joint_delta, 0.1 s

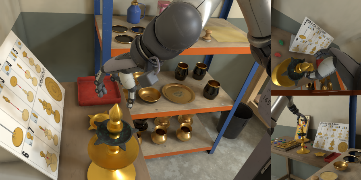R joints 140 0 49 83 -70 -72 99, 535 38 291, -1 0 -100, 83 -56 -1, 56, tips 13 5 104, 20 74 105, 5 73 105, -9 34 56. Torso joints 768. Base. Camera 549 392 578, -12 -79 -60, -99 7 10

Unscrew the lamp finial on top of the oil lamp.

R457396463339601333662501t500500500i500500500m500500500r500500499 B500500500
